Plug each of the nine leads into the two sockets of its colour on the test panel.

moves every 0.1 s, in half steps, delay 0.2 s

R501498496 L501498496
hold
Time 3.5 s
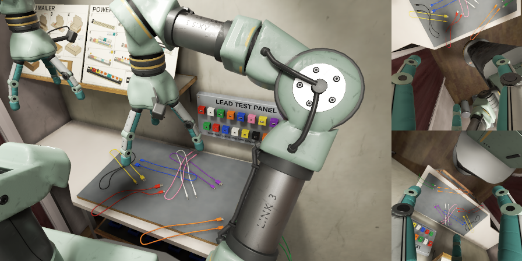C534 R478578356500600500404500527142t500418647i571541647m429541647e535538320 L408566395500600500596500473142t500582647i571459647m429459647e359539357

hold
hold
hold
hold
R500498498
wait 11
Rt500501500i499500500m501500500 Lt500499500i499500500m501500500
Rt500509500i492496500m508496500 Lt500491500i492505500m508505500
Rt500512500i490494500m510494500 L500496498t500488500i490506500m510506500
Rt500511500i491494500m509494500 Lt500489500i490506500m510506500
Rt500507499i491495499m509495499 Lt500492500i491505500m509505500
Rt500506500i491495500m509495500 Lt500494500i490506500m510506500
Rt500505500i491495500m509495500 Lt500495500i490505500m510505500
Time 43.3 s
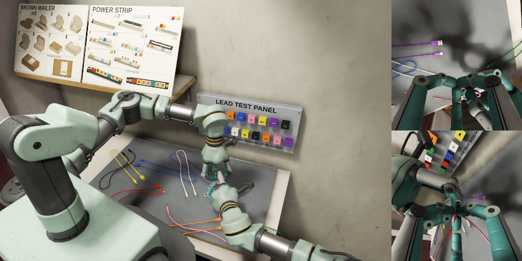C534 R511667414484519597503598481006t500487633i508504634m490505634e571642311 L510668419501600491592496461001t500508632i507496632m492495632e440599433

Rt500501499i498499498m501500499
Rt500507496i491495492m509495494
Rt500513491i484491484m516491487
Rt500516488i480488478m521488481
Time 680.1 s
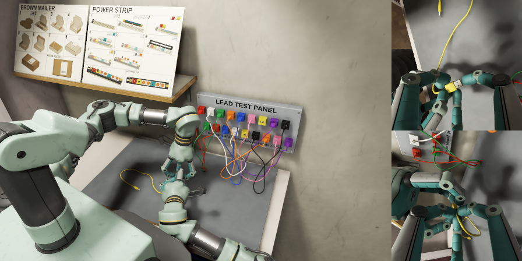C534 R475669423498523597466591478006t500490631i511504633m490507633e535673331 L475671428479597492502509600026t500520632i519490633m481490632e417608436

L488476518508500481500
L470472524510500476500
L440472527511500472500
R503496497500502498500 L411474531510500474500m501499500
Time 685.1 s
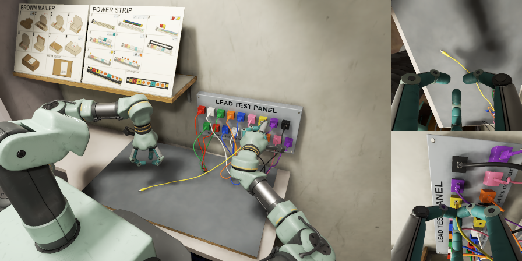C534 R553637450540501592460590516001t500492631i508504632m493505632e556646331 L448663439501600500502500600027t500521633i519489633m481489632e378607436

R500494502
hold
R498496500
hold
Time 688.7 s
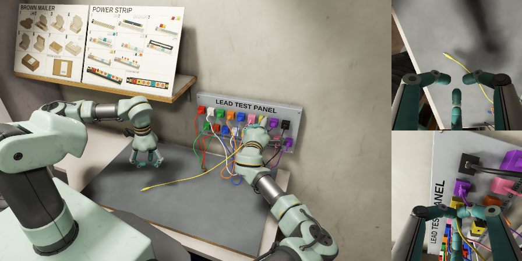C534 R555636454536501593472595510001t500492631i508504631m493505631e557641333 L448665438499600500504500600023t500520632i517490632m483490631e378608436

R494496490t500490502i508506502m491505502 L467586457494514515500t500499499i498501499m502501499
R487492475496502491500t500491502i508506502m490505503 L472572463495512511500t500501501i501500501m499499501
R478490460492504480500t500496501m490504503 L480554471496508507500t500500501i500500501m500500501
R470484442488508464500t500500501i502501500 L490530483t500500501
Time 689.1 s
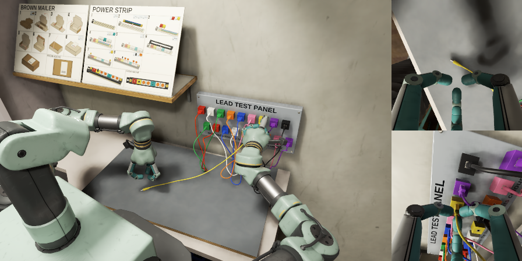C534 R555636453536501593472596510015t500483632i514508632m489508631e558641333 L443678432491600496511505599020t500518632i515491632m484491631e378613436

R462482425483508457500t500501500i500499500m494502502 L494514490500502502500
R459478410485508460500i499499500m498500501
R457478400488506471500t500500499i500499500m501499499e526496459
R460486390493500484500m503499499
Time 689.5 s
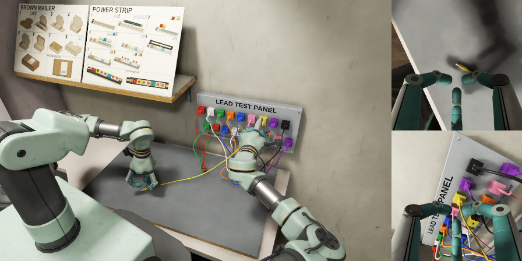C534 R550634445540501592490599504024t500482633i517510632m481511633e560641329 L441684430489599495513506599021t500519633i516491633m484491633e378617436

R465498383496494493500
R483520379494484499500i500501500
R499542379491474502500
R514560378489466504500
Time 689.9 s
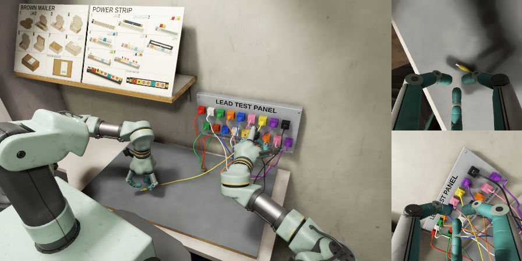C534 R544633430540501592500600500022t500482632i516509632m483510633e564641321 L441684429489599496513506599021t500519633i516491633m484491633e378617436

R522570378487462503500
R523572382487460503500
R524570388489462504500
R517558409491468502500
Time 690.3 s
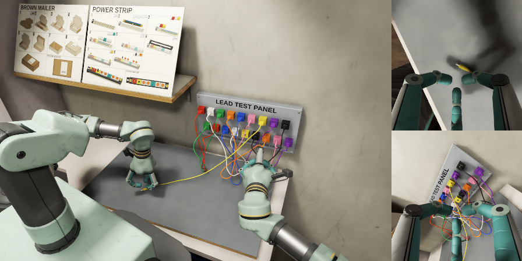C534 R546642409523507597499600493022t500482632i516510632m484510632e572639298 L441684429489599496513506599021t500519633i516491633m484491633e378617436

R511542433493476503500
R505522462
R502510482 L498498500
hold
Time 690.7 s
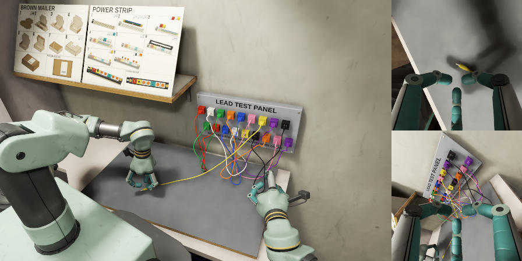C534 R548651396507511599499599489022t500482632i516510632m484510632e574635275 L441684429489599496513506599021t500519633i516491633m484491633e378617436

hold
hold
hold
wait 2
R498496501
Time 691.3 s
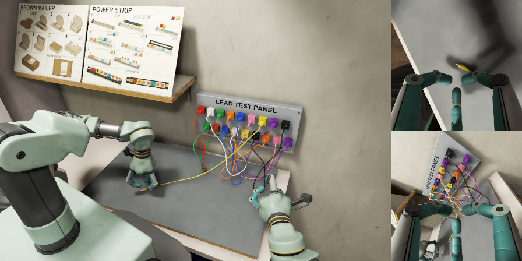C534 R549653394505512599499599488022t500482632i516510632m484510632e574634272 L441684429489599496513506599021t500519633i516491633m484491633e378617436

hold
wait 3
L493508503
L488522507
L482540514498498500500
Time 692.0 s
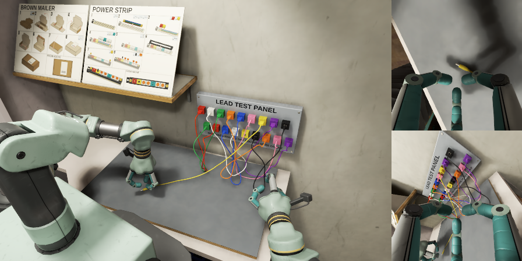C534 R548652394505512599499599488022t500482632i516510632m484510632e574634272 L441684429489599496513506599021t500519633i516491633m484491633e378617436

L479550518
L482550514
L488544507500498500500
R499498498 L493530503
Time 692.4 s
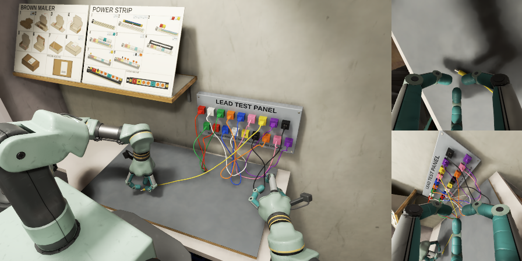C534 R548652394505512599499599488022t500482632i516510632m484510632e574634272 L439689431489599495513507599021t500519633i516491633m484491633e376619435

L498518500
L500508500
hold
L499504498
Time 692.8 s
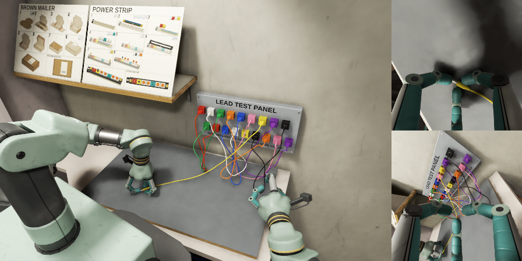C534 R548653394505512599499599488022t500482632i516510632m484510632e574634272 L438695433489599495512507599020t500518632i516491633m484491633e375622434

Lt500497501i496502500m503502501
Lt500496501i495503500
Lm504503501
Lt500496500i496502499m504503500
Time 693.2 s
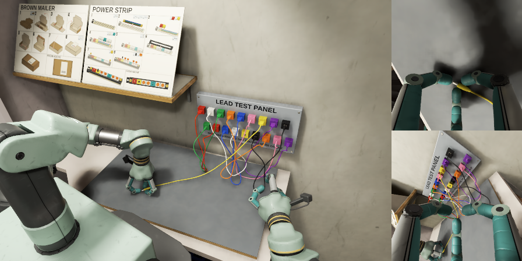C534 R548652394505512599499599488022t500482632i516510632m484510632e574634272 L438695433489599495512506599020t500518632i516491633m484491632e375623434

Lt500496500m504503500
Lt500501500i499501499m500501500
Lt500500499i496502498m503502498
Lt500499498i495503496m504503497
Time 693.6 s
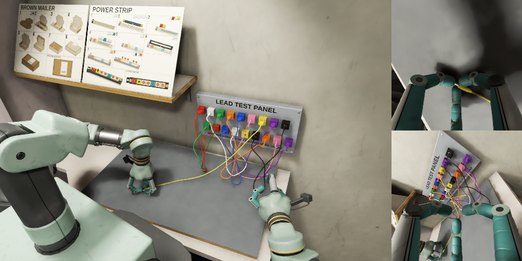C534 R548653394505512599499599488022t500482632i516510632m484510632e574634272 L438695433489599495512506599010t500513632i510494633m489493633e375623434

Lt500498499i495502497
Li497502498
hold
hold
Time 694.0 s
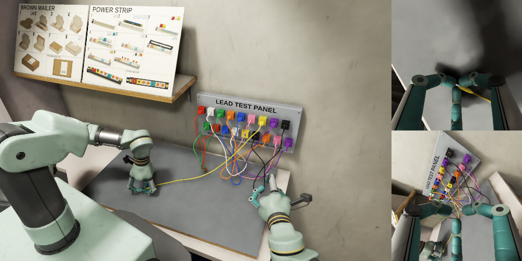C534 R548653394505512599499599488022t500482632i516510632m484510632e574634272 L438695433489599495512506599007t500513631i509495631m489494631e375623434

hold
L499498498t500497499i496502498m504503498
L499494498
L499482498500502500500
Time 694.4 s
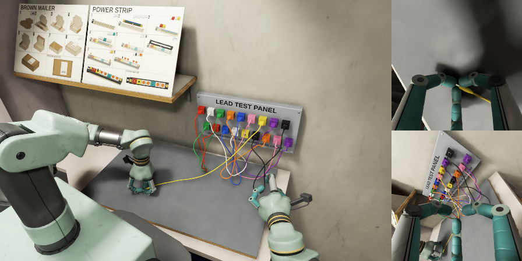C534 R548653394505512599499599488022t500482632i516510632m484510632e574634272 L438695433489599495512506599007t500513631i509495631m490494631e375623434

L500466498500506500500i496502497m505503497
L506446493500518498500t500498499i498501498m503502498
R497496497 L515432489500536498500
R485498501 L529432482500556498500i498501499
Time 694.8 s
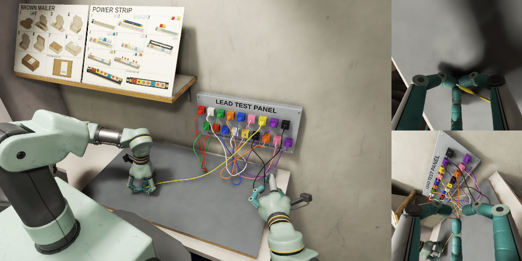C534 R548653394505512599499599488022t500482632i516510632m484510632e574634272 L438692433489599495514507599007t500513631i508496632m490494632e375622435

R469502503500498500500 L542438479501574496500
R438506510500496500500 L555452474501584496500
R412510515500494500500 L562462471501588496500
R391512520502492500500 L568468471499590496500
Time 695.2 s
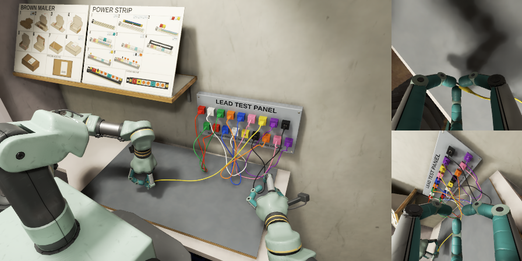C534 R546653395504512599499599488022t500482632i516510632m484510632e574635273 L443683430490599499543506590007t500513632i509495632m490494632e379615436

R380514522502492500500 L570472471499590496500
R374514522502492500500 L571472469497590495500
R372512522502492500500e474558595 L571472469497590495500
R372512520502492499500 L571472469497592495500
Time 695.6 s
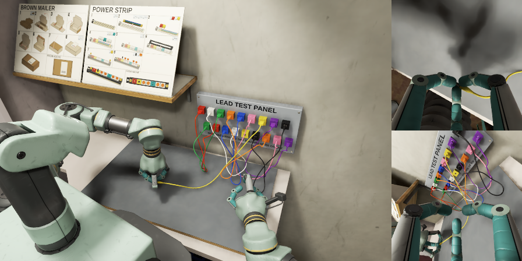C534 R532655397501512599500599488022t500482632i516510632m484510632e572641282 L453678427492600502577505564007t500513632i509495632m490494632e389610437

R372512520502492499500 L570472471497592495500m503503498
R372514522502490500500 L567474476497590495500
R372514522502490500500 L561476485497588495500i497502498
R374514522502492500500 L543484510497580497500t500497498m504503497
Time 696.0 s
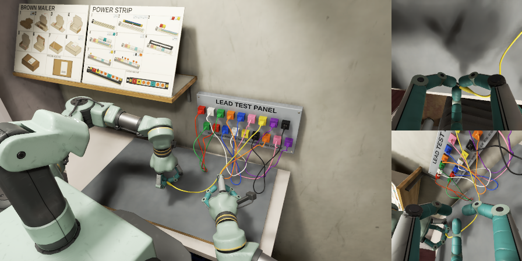C534 R509658401496511599500599489022t500482632i516510632m484510632e567651297 L466674422496600504599503513007t500513632i509495632m490494632e400605438

R374514522502492500500 L525490534499570498500
R376512521502492499500 L509496549499550498500i496502497m504504497
R382512520502492500500 L499498547499530498500
R404508515 L497498532
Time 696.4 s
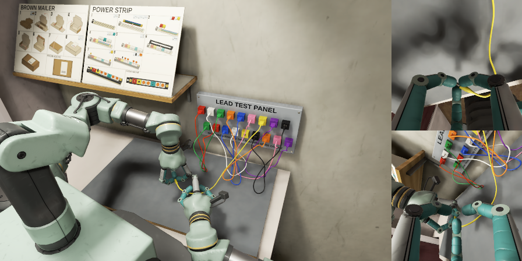C534 R492660405492510599500600490022t500482632i516510632m484510632e556663311 L473672422499600504597502474007t500513631i509496632m490494632e406601437

R430506510500496500500 L496498516i497502498
R460502505
L500498500502500500500
R494498499500498500500
